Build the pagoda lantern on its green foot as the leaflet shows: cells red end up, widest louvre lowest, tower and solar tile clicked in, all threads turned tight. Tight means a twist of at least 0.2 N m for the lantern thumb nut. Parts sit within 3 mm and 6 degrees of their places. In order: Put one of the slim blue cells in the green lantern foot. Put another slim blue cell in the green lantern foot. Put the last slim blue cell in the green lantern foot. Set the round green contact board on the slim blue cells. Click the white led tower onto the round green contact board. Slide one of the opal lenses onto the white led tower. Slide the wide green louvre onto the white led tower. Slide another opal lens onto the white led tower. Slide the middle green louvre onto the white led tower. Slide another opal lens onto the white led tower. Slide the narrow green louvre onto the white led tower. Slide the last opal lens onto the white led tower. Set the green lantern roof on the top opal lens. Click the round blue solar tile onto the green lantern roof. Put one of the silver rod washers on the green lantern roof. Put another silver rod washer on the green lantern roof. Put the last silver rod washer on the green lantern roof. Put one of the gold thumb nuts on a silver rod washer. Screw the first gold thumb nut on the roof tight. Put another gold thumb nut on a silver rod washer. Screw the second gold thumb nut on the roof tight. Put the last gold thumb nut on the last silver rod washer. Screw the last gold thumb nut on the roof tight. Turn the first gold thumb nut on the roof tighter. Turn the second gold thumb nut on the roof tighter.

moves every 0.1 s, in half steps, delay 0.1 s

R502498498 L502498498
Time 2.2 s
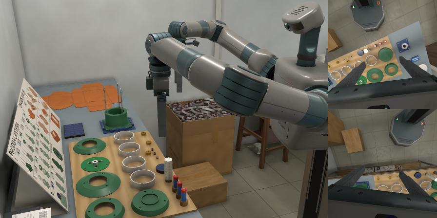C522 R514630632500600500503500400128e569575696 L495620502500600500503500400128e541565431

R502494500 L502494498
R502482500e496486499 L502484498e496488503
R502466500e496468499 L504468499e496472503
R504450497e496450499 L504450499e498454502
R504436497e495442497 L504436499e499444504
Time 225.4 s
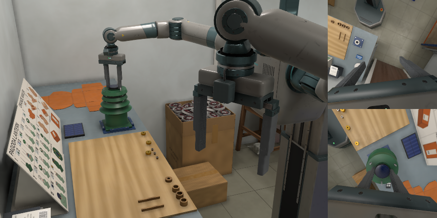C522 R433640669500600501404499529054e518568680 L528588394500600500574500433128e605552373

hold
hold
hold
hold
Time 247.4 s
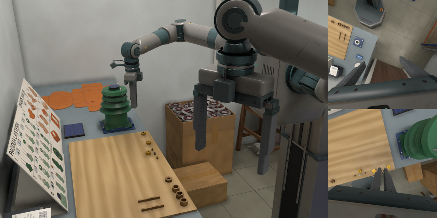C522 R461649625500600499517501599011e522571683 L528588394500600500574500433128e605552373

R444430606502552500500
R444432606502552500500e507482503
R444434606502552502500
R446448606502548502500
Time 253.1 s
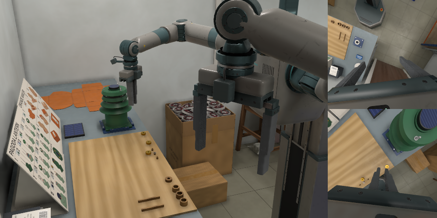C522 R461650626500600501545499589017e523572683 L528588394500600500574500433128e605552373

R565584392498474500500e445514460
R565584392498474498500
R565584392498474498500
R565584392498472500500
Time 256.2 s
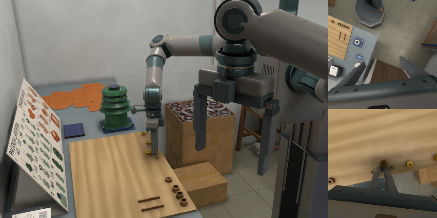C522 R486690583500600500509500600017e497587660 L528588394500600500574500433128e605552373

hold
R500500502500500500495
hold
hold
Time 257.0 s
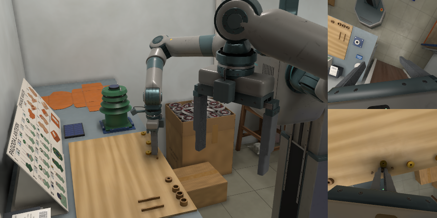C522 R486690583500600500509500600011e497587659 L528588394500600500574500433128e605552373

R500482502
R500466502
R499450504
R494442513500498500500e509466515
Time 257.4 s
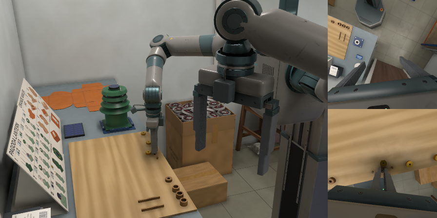C522 R485688583500600500509500600011e498586660 L528588394500600500574500433128e605552373

R477436534500496500500e521458531
R456430556500492500500
R440426577500490500500
R431424588500488500500
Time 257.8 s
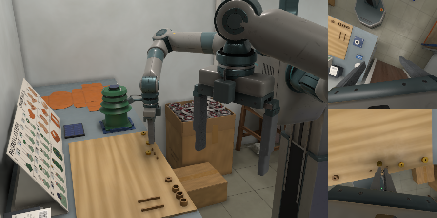C522 R480676590500600500506500600011e503579667 L528588394500600500574500433128e605552373

R426424593500486500500
R426424595500486500500
R424424595500486500500
R426422595500486500500e537472530
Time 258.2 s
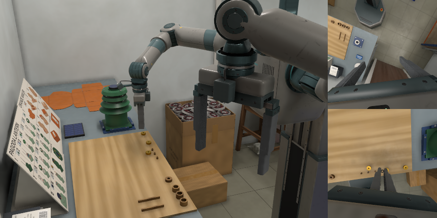C522 R468664605500600499498501600011e511574675 L528588394499600500574500433128e605552373

R426422595502486500500e528470522
R426422595502486500500
R426422595502486500500
R424424595500486500500
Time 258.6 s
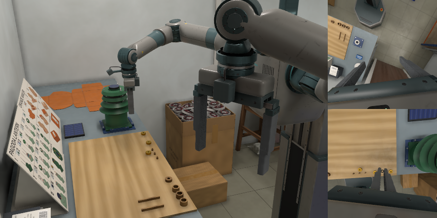C522 R456652620501600500491500600011e516570679 L528588394500600500574500433128e605552373

R424424595500486502500
R424422595500486502500
R425426597502488502500
R425430597502488500500
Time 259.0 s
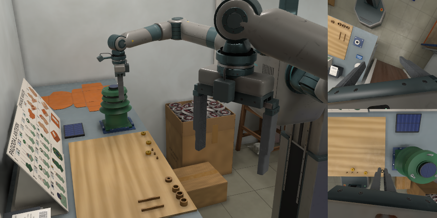C522 R445641634500600499484501599011e517568679 L528588394499600500574500433128e605552373

R421444602502486500500e474476476
R418458605502486500500e467482469
R416474607502486502500e457488462
R418488605502488502500e452496455
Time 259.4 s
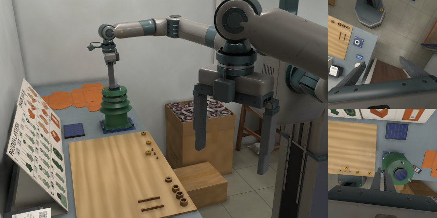C522 R430632652501600499476501597011e512565675 L528588394499600500574500433128e605552373

R433498588502490502500e454500457
R450504565502492502500e459498460
R472504537e475498474
Re488504486
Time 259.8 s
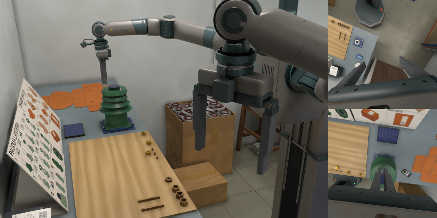C522 R421632664501600499471502596011e507564670 L528588394500600500574500433128e605552373

hold
hold
hold
hold
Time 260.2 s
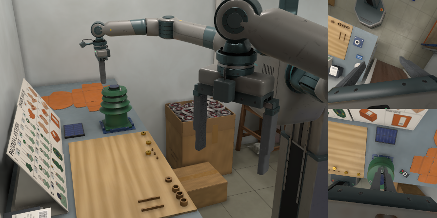C522 R420632665500600500470500596011e506565669 L528588394499600500574500433128e605552373

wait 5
R502496498
hold
hold
hold
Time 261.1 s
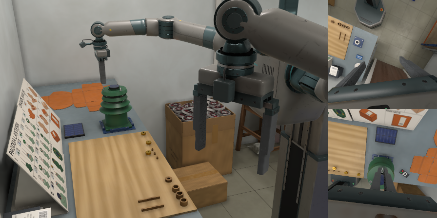C522 R420632665500600500470500596011e506565669 L528588394500600500574500433128e605552373

hold
R504508499
R504520499
R504528499
R502526500
R502520500500500502500
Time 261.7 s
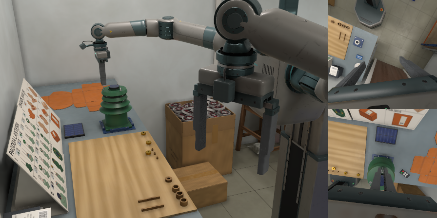C522 R420636664501600500470500596011e505566669 L528588394500600500574500433128e605552373

R502516500
R504516499
R502516500
R502518500
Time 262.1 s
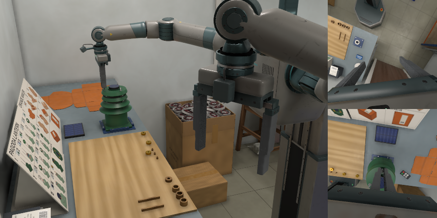C522 R420639665500600500471500596011e506567670 L528588394500600500574500433128e605552373

R502520500
hold
R504506499
hold
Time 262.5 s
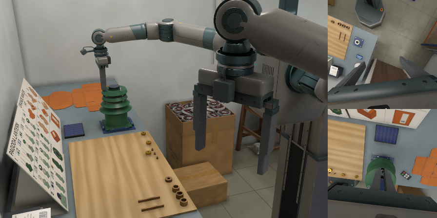C522 R420642665500600500470500596011e506568670 L528588394500600500574500433128e605552373

hold
hold
R502498500500500500506
hold
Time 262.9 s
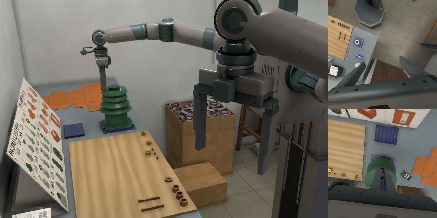C522 R420642665500600500470500596011e506569670 L528588394500600500574500433128e605552373

hold
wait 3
R502480500
R506460497
R516438489
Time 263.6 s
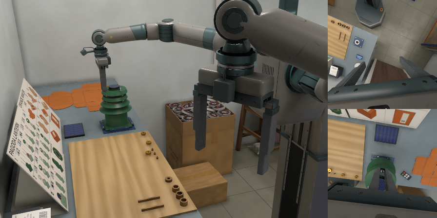C522 R420642665500600500470500596017e506568670 L528588394500600500574500433128e605552373

R535430480
R567444463
R595468448
R617490434e575504561
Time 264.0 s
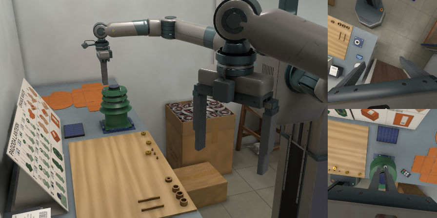C522 R424632662499600500470499596017e510565673 L528588394500600500574500433128e605552373

R624506429e572508555
R622526429
R617550432
R600578441
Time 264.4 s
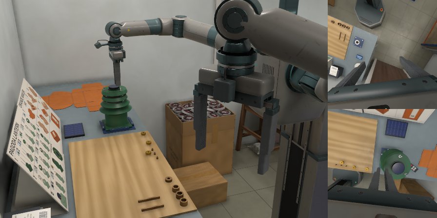C522 R442632651499600501470499596017e522566683 L528588394500600500574500433128e605552373

R585602450498500498519
R572620458
R565628463
R561630466
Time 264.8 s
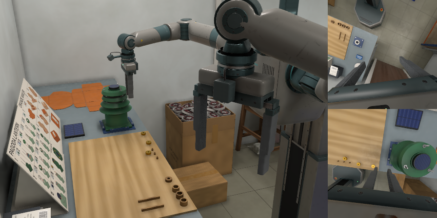C522 R457646642499600501470499596036e529571687 L528588394500600500574500433128e605552373

R560630468
R557628466e491520497
R556622469e484518490
R546602474
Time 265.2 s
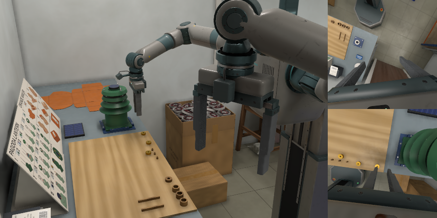C522 R466668637500600501471499596036e530576688 L528588394500600500574500433128e605552373

R537576480
R522544488
hold
hold
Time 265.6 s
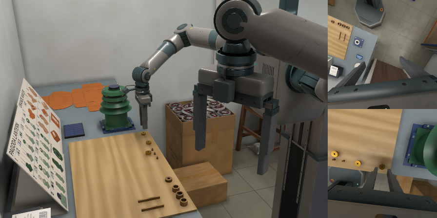C522 R472682633500600500470500596036e528578686 L528588394500600500574500433128e605552373

hold
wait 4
R500508500
R498518500
R498530500
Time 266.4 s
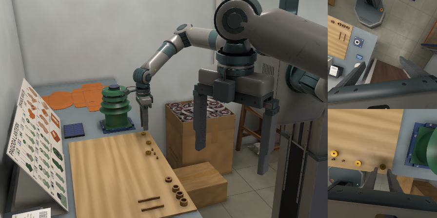C522 R472683633500600500470500596036e527578686 L528588394500600500574500433128e605552373

R498536500
R498534502
R500530502
R502518500
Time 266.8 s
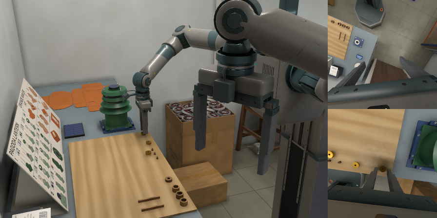C522 R472688633500600500470500596036e525580685 L528588394500600500574500433128e605552373

R502510500
hold
hold
hold
